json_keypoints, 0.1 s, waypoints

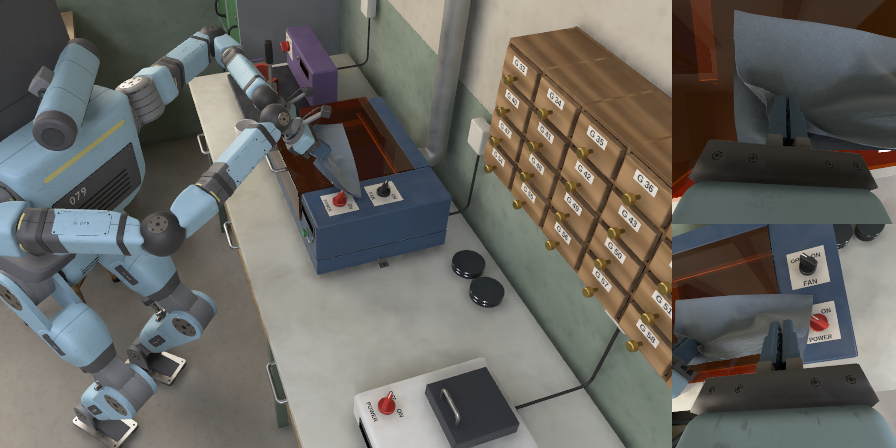R 597 356 1190, 52 48 -71, 68 -73 0, 3. L 442 545 1077, 57 36 -74, 54 -84 0, 2. Camera 1220 -836 2205, -32 65 -69, 90 45 1
{"right": {"points": [535.5, 297.9, 1275.1, 589.7, 364.1, 1190.1, 605.3, 347.2, 1190.1]}, "left": {"points": [374.4, 501.4, 1165.5, 448.2, 535.5, 1076.6, 436.4, 554.0, 1076.6]}}

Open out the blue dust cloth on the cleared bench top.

{"right": {"points": [536.0, 297.4, 1274.4, 588.9, 365.0, 1189.6, 606.8, 346.0, 1189.6]}, "left": {"points": [380.6, 498.8, 1181.0, 454.3, 532.0, 1091.6, 442.9, 550.3, 1091.6]}}
